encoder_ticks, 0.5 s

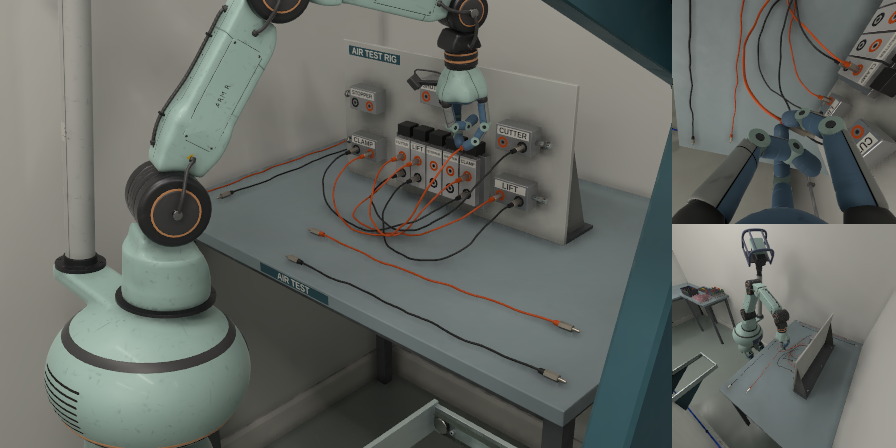R joints 18 19 80 4 69 -13, 506 -161 235, 6 -1 -100, 99 -11 6, 14, tips 0 28 99, 9 1 143, -9 1 143. Torso joints 249. Base. Camera -644 -1115 778, 59 68 -43, 74 -67 -4
2256,2265,2962,2089,2831,1900,14,0,28,99,9,1,143,-9,1,143,249,0,0,2048

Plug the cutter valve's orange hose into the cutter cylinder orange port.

2221,2378,2817,2088,2849,1874,0,0,28,99,-4,0,136,4,0,136,249,0,0,2048
